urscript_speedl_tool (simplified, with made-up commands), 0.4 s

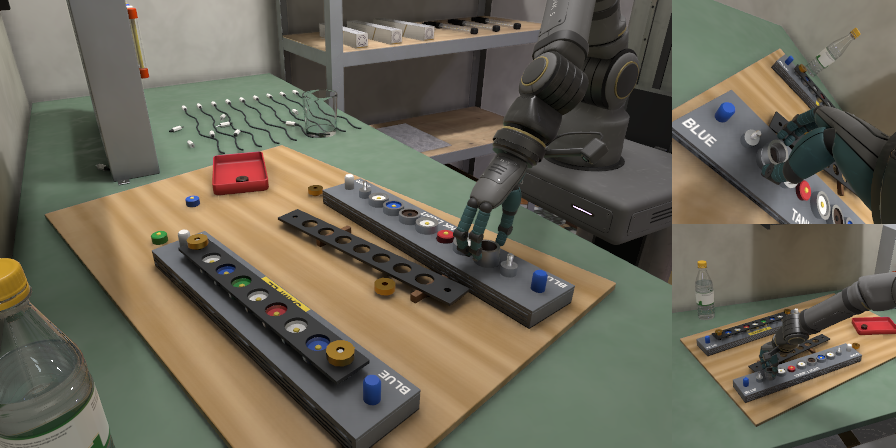R 189 346 580, 0 100 0, -82 0 -58, 39, tips 12 13 105, 18 65 105, 4 65 105. Base. Camera 411, -1 47 88, 100 3 0

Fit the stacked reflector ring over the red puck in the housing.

speedl(in_tool([0.000, 0.000, 0.002, 0.00, 0.00, 0.00]), a=5)
rq_move(175)
set_thumb([0.000, 0.011, 0.000])
set_index([0.000, -0.015, 0.000])
set_middle([0.000, -0.015, 0.000])
set_base([0.000, 0.000, 0.000])
